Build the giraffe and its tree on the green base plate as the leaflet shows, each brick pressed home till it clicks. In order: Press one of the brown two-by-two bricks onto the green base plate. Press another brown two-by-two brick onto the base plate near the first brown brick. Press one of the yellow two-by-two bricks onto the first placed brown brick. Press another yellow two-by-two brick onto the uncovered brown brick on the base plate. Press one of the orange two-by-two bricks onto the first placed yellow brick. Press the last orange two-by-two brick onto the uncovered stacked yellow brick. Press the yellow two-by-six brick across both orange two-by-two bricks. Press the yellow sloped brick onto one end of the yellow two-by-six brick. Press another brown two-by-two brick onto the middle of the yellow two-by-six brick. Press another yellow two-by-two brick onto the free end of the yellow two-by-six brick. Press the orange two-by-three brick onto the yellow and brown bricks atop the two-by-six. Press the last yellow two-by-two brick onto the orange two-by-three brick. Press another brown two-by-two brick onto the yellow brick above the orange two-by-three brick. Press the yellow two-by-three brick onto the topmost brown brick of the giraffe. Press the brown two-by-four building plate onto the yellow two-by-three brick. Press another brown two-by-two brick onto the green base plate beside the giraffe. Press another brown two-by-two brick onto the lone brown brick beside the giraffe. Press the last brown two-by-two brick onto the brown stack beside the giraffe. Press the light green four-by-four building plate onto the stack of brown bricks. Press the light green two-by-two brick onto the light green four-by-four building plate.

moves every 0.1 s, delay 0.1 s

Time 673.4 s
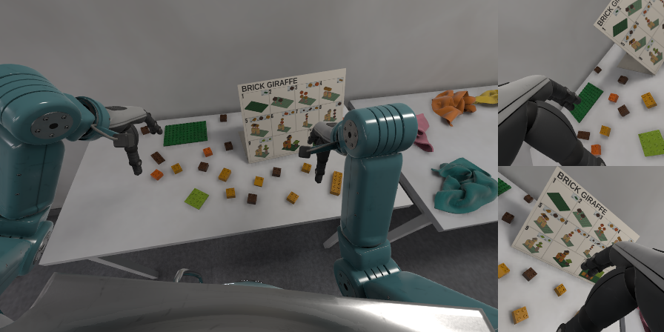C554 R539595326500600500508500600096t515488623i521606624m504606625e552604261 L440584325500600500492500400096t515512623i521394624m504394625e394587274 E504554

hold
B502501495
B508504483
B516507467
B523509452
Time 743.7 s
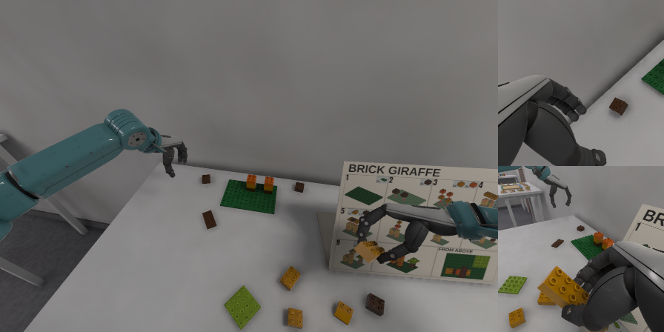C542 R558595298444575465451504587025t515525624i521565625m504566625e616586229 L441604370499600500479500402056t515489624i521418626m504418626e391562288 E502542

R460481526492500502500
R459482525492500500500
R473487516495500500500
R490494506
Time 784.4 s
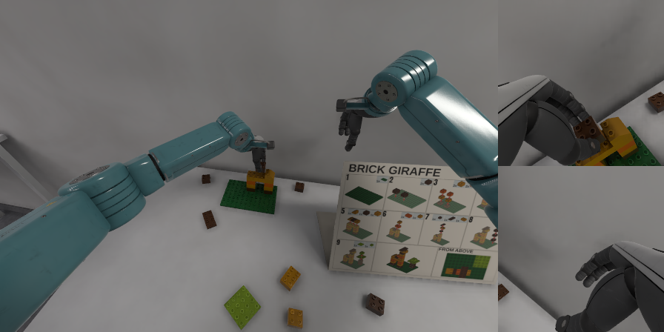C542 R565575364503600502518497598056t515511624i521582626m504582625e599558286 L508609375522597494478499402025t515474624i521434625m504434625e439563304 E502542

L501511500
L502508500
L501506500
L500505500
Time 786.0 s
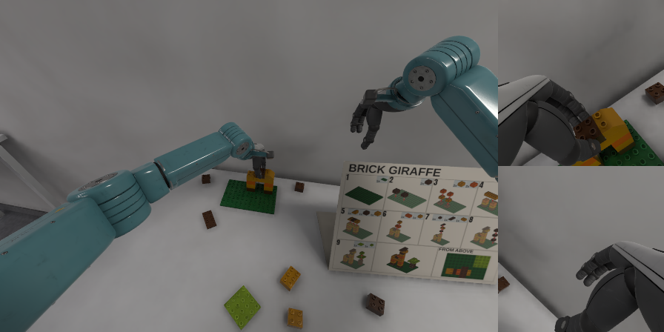C542 R573569358499600500509501600061t515509624i521584626m504585625e606556281 L508616375521598494477499403027t515476624i521433626m504433625e440565303 E502542

R527485455496488507500 L500494500t500501500i500498500m500498500
R523490451496488507500 L500487500t500505500i500495500m500495500
R520494449497488508500e531493452 L500480498500501500500t500510500i500490500m500490500
R517499447497489508500e530491446 L502480489500505500500t500513500i500485500m500486500e487492502
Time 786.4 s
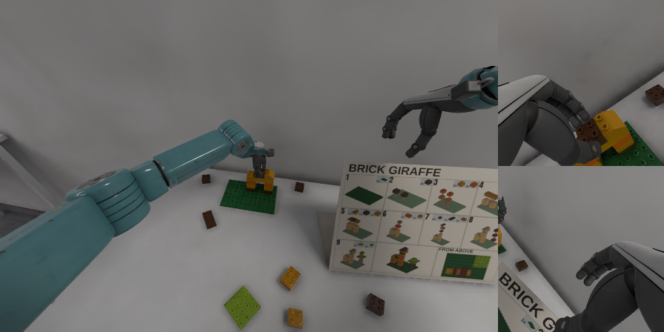C542 R584562339489599494492505600061t515509624i521585626m504585625e619554266 L508613375521598494477499403033t515478624i521430626m504430626e440564303 E502542

R514503447497489508500 L504485479500510500500t500511500m500488500e482496501
R510506454497490507500 L504491475500512500500t500506500e481500499
R506506462497492506500 L504495474499512500500
R504507467498492505500 L505497473499512500500
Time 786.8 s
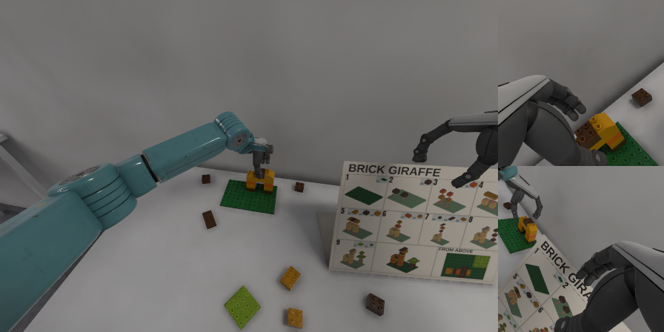C542 R589563318480597489476506597061t515509624i521585626m504585625e630549242 L509606368520598492466500406060t515491624i521416626m504416626e434563304 E502542

R503510464498491506500e500429443 L506497470499513499500
R503513458498491507500 L506498464499515500500
R504517453499492509500 L506499460499517500500
R502522452499491510500 L508500458499518500500
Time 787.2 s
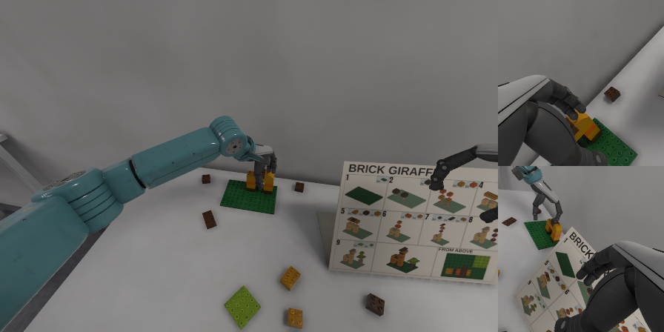C542 R590566304475596484465507593061t515509624i521585626m504585625e630524219 L511605357519598489452499413061t515492624i521415626m504415626e427565303 E502542

R499526452499490510500 L508500457500519500500
R496530454499490509500 L508501456499519500500
R494533456499492506500 L507502456499519500500e492502498
R492536459 L508503456499519499500
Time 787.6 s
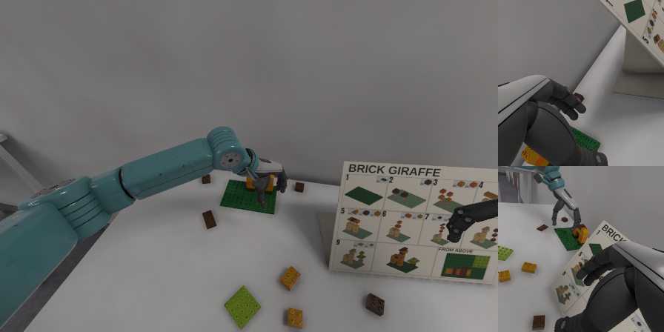C542 R589576284465591479452502588061t515509624i521585626m504585625e625518203 L514605339515598484430499428061t515492624i521415626m504415626e422567301 E502542

R490539462 L508503457499519499500
R488541465 L508504457499518500500
R486544469 L508505457499518500500
R485546473 L509506456499519500500
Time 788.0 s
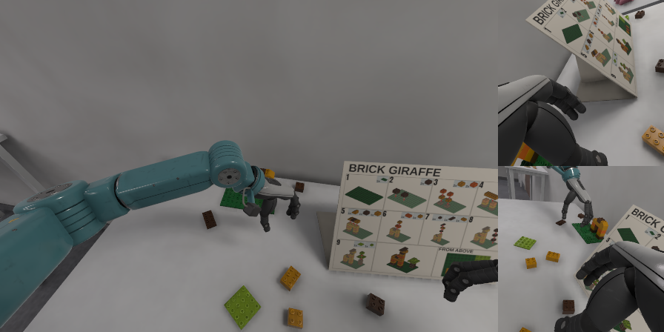C542 R585593265463590477448500585061t515509624i521585626m504585625e622517195 L517606318510597480412499453061t515492624i521415626m504415626e421569300 E502542

R484547477500499500500 L508508457499519500500
R484548480 L508509457499519500500
R485545485 L508511457499519499500e509506498
R488537489 L508513458500519499500
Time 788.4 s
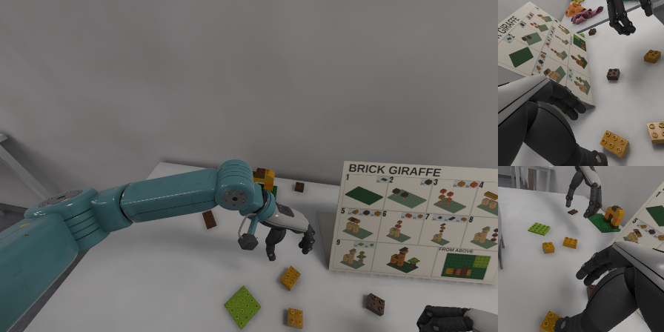C542 R578613255462590477447499585061t515509624i521585626m504585625e624522197 L520609299504597477402499479061t515492624i521415626m504415626e423572299 E502542

R492524494 L507517460500518499500
R496510497 L507522462499518500500
L506524470499517500500
L504524481500514500500
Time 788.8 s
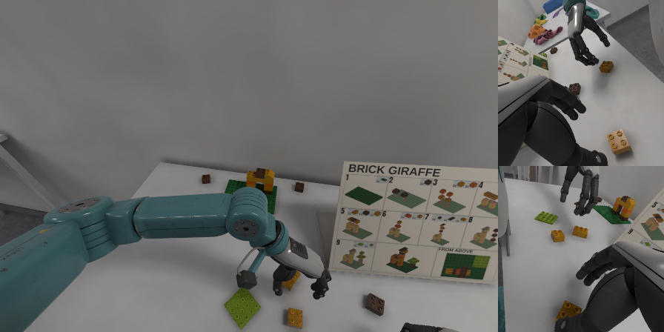C542 R574624252463590477447500585061t515509624i521585626m504585625e628528203 L523617282498597476400500506061t515492624i521415626m504415626e428576297 E502542

L502518491500509500500
L500509497
hold
hold
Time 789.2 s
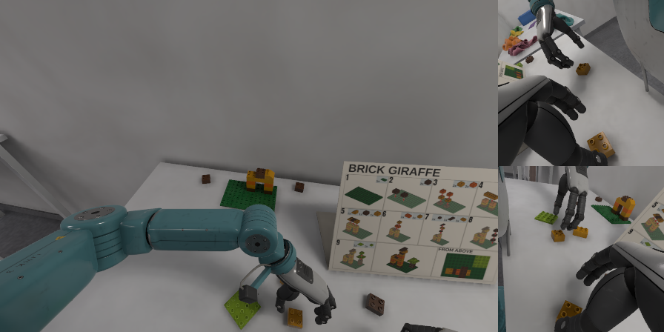C542 R574624252463590477447500585061t515509624i521585626m504585625e628528203 L524624277495597476402500520061t515492624i521415626m504415626e431580296 E502542

hold
R500518500t500507500i500495500m500494500
R500534500500501500500t500512500i500489500m500489500
R500533501t500513500i500488500m500488500
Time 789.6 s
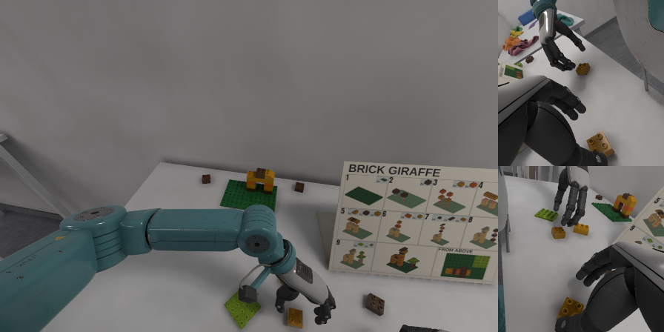C542 R574627252463590477447500585059t515510624i521584626m504584625e628530204 L524624277495597476402500520061t515492624i521415626m504415626e431580296 E502542

R501521500t500511500i500488500m500488500
R500510500t500509500i500487500m500488500
Rt500509500i500489500m500489500
Rt500501500i500498500m500499500
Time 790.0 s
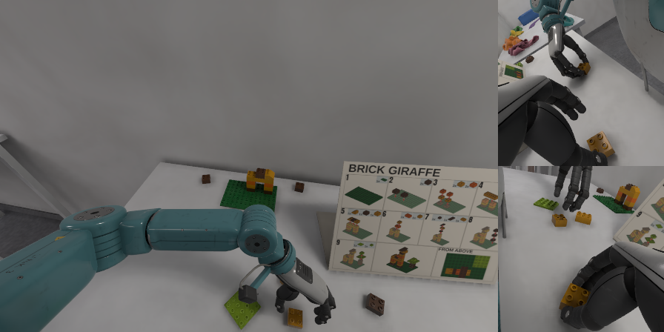C542 R574637252463590477448500585029t515524625i521567626m504567626e630538208 L524624277495597476402500520061t515492624i521415626m504415626e431580296 E502542

Rt501511497i500493497m500498498
Rt502524492i499485494m500494496
Rt503533488i499479492m500490496
R500500500t503531488m500490496
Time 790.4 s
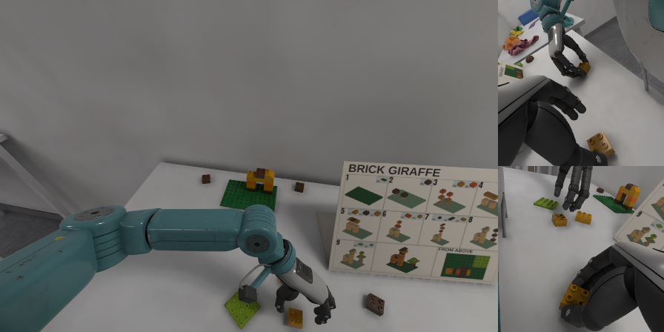C542 R574637252463590477448500585026t515525624i521566625m504567625e630538208 L524624277495597476402500520061t515492624i521415626m504415626e431580296 E502542

Rt503532488i499477492m500488496
hold
hold
hold
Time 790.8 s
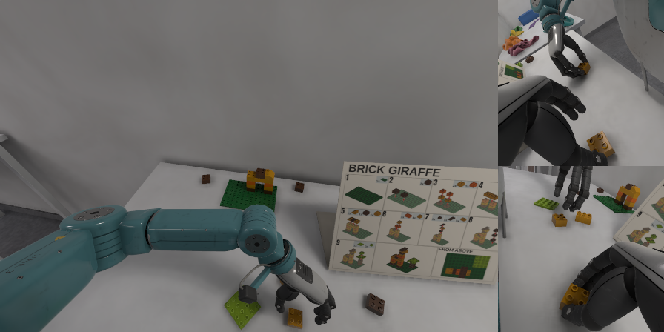C542 R574637252463590477448500585026t515526624i520566625m504566625e630538208 L524624277495597476402500520061t515492624i521415626m504415626e431580296 E502542

R500495500
R500490500
R500483500
R499478501
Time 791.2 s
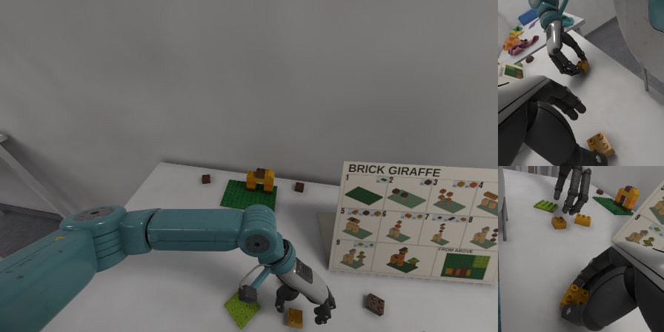C542 R574634252463590477448500585026t515526624i520566625m504566625e630536207 L524624277495597476402500520061t515492624i521415626m504415626e431580296 E502542

R496473507
R491470515
R484468526
R479468534
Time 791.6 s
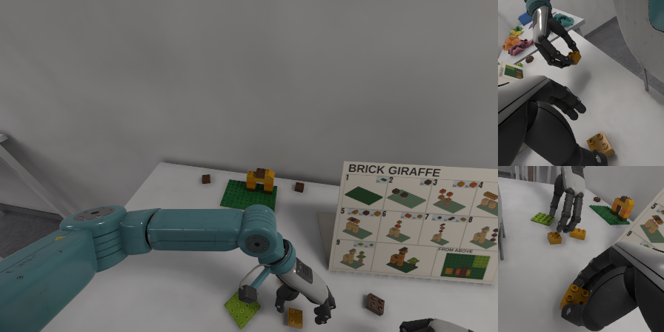C542 R572622257463590477448500585025t515526624i520566625m504566625e629529206 L524624277495597476402500520061t515492624i521415626m504415626e431580296 E502542

R476470539
R474474542
R473478544
R472481545t502532487m501489496
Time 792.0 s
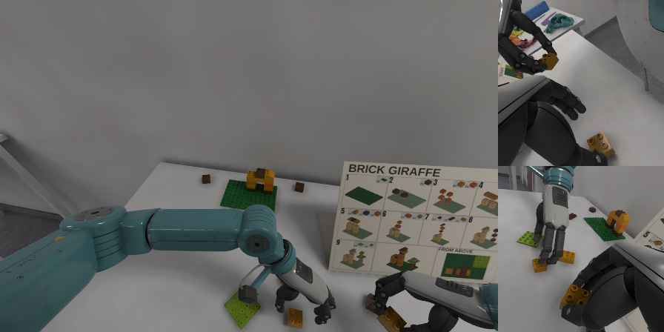C542 R562611273463590477447500585025t515526624i520566625m504566625e631527217 L524624277495597476402500520061t515492624i521415626m504415626e431580296 E502542

R473484546
R473486547501502500500
R473488547500506500500
R472490546500510500500
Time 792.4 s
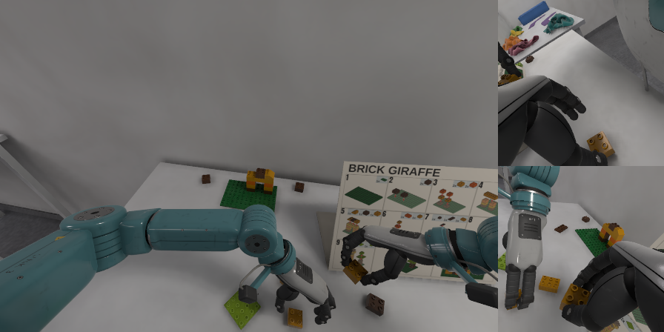C542 R550604293463590478449500586025t515526624i520566625m504566625e632544231 L524624277495597476402500520061t515492624i521415626m504415626e431580296 E502542

R472492546501512501500
R472493546501513501500
R472494546500513500500
R472495546500512500500
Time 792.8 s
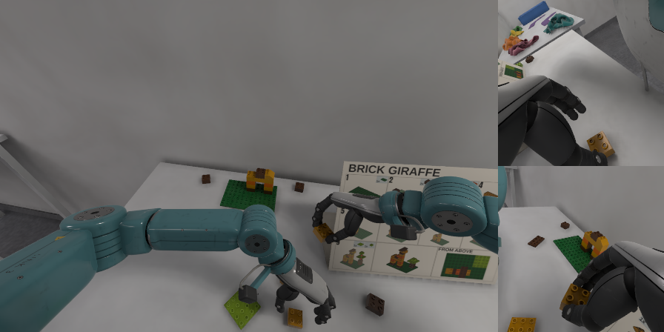C542 R539601312459590484464500593025t515526624i520566625m504566625e625562249 L524624277495597477402500520061t515492624i521415626m504415626e431580296 E502542

R472497545501512500500
R472499545501512500500
R471500546500512500500
R471501546500512500500
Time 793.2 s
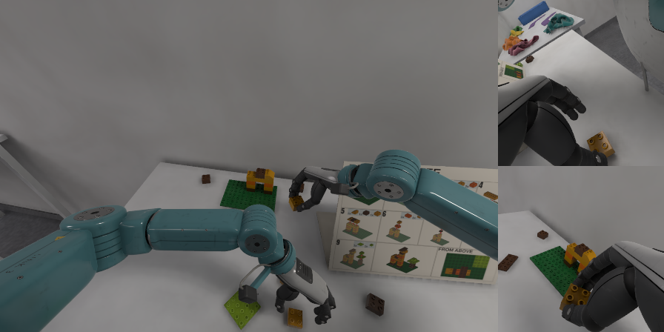C542 R527599332457590491481500598025t515526624i520566625m504566625e612572267 L524624277495597476402500520061t515492624i521415626m504415626e431580296 E502542

R472502545501512499500
R472504545501512499500
R472506545501512500500
R472507546501512500500
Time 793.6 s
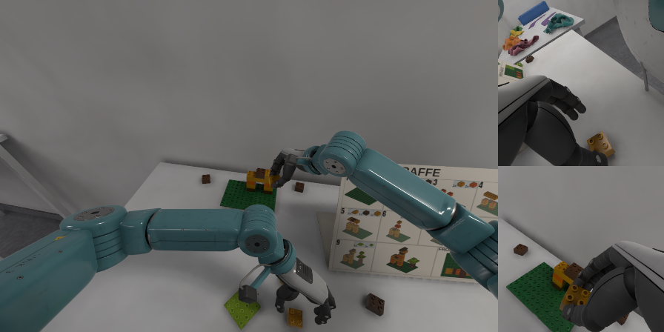C542 R515600352456590499498500600025t515526624i520566625m504566625e594575281 L524624277495597476402500520061t515492624i521415626m504415626e431580296 E502542

R472510546501512500500
R473513543500512500500
R478514535500510500500
R485514526501508500500
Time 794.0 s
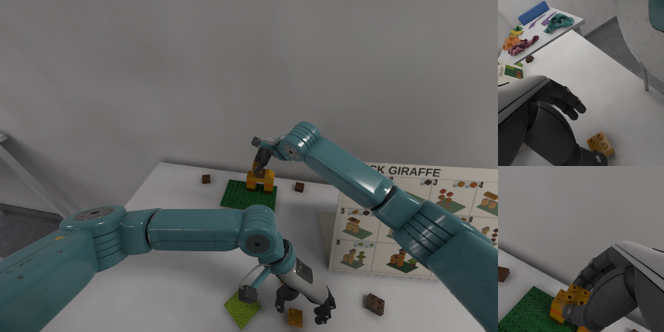C542 R504604371456590506515501599025t515526624i520566625m504566625e574574291 L524624277495597476402500520061t515492624i521415626m504415626e431580296 E502542

R493510514
hold
Rt501532488
hold
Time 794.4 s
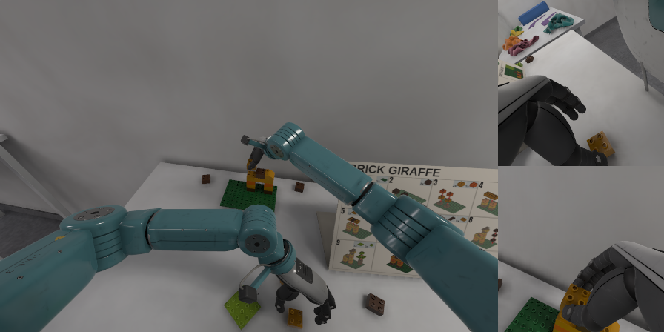C542 R501607376457590509520500598025t515526624i520566625m504566625e565573293 L524624277495597476402500520061t515492624i521415626m504415626e431580296 E502542

hold
R499506501501500500500
R498512501502499500500e501503499
R498515500
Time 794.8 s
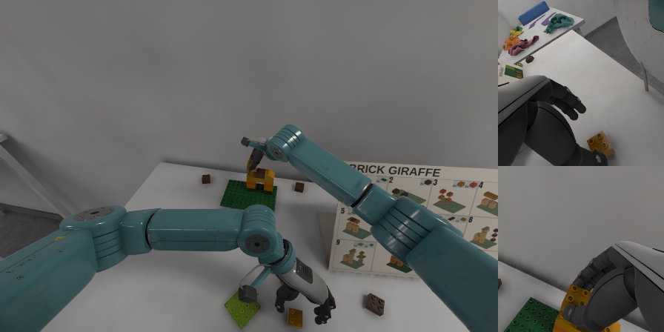C542 R500609377457590510520499598026t513526624i520566625m504567625e565574293 L524624277495597476402500520061t515492624i521415626m504415626e431580296 E502542

R500514500
R501511500
R501509500t504532488
R501506500
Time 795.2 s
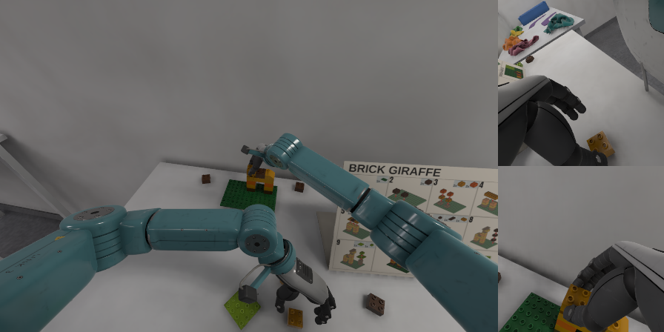C542 R500613376457590510519498598026t513526624i520566625m504567625e565575292 L524624277495597476402500520061t515492624i521415626m504415626e431580296 E502542

R501505500
R501506500
R502509499
R502511498500500500500
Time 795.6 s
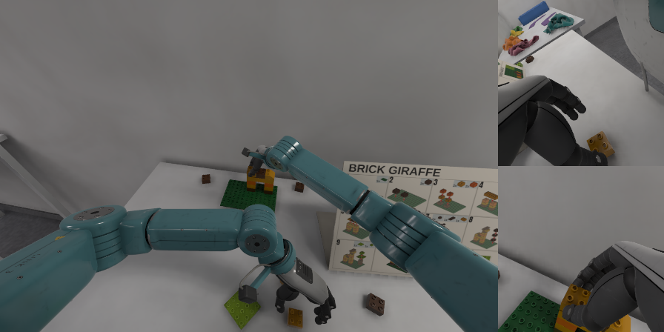C542 R501615377457590510519498598025t514526624i520566625m504566625e565576292 L524624277495597476402500520061t515492624i521415626m504415626e431580296 E502542

R502513498
hold
hold
hold
R501504499t501517495i501488496m500494498
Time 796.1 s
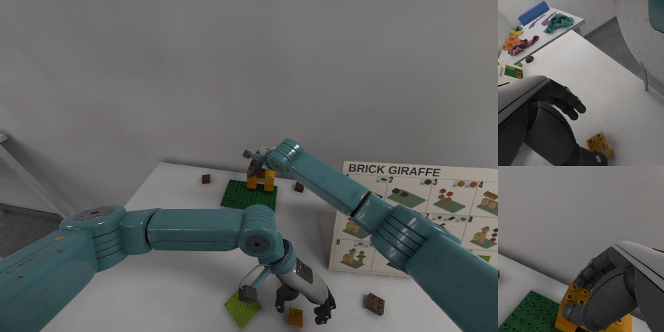C542 R501616377456589511519497598025t515526624i520566626m504566625e565577291 L524624277495597477402500520061t515492624i521415626m504415626e431580296 E502542

R500500500t500501500i500499500m500499500
R500498500t500499500i500501500m500501500
R499498500t500499500i499502500m500502500
R500497500t500499500i499502500m500502500
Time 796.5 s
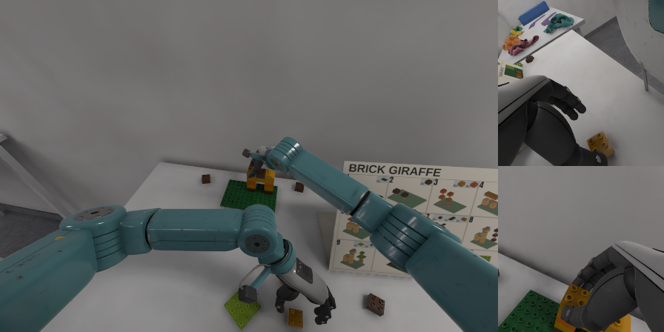C542 R501616376457590510519498598030t515524624i520568626m504568625e565577291 L524624277495597476402500520061t515492624i521415626m504415626e431580296 E502542

R500494500t500498500i499502500m500503500
R500487500t500493500i500508500m500508500
R501479500t500488500i501512500m500513500
R506471499500500499500t500485500i501516500m500516500
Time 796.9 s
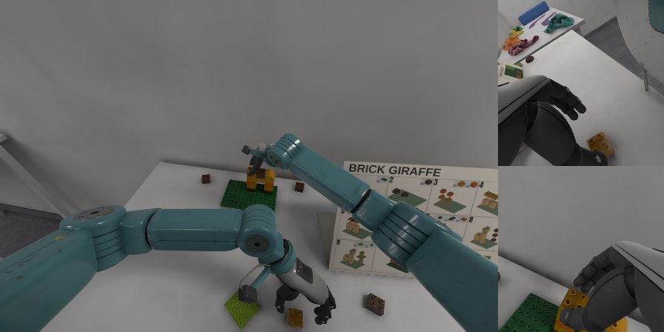C542 R501613376457590510519498598036t515521624i519571626m504572625e565576292 L524624277495597476402500520061t515492624i521415626m504415626e431580296 E502542

R512465496500499497500t500484500i501517500m500517500
R521461493500498496500t500488500e522482505
R528457491500497495500e528479503
R534459490500497494500e530480500
